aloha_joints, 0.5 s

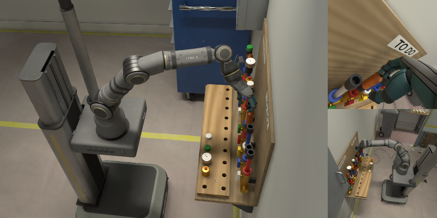R joints 10 30 30 65 -55 70 71, 614 -13 316, 9 -7 -99, 68 -72 11, 42, tips 13 13 105, 21 67 105, 6 67 104. Torso joints 453. Base. Camera 516 -925 1348, -15 64 -76, 99 15 -7
[0.178, 0.530, 0.515, 1.126, -0.952, 1.224, 1.237, 0.52, 0.013, 0.013, 0.105, 0.021, 0.067, 0.105, 0.006, 0.067, 0.104, 0.453, 0.000, 0.000, 0.000]

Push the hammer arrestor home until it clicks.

[0.169, 0.557, 0.521, 1.035, -0.917, 1.292, 1.169, 0.50, 0.013, 0.012, 0.105, 0.020, 0.065, 0.106, 0.006, 0.066, 0.107, 0.452, 0.000, 0.000, 0.000]
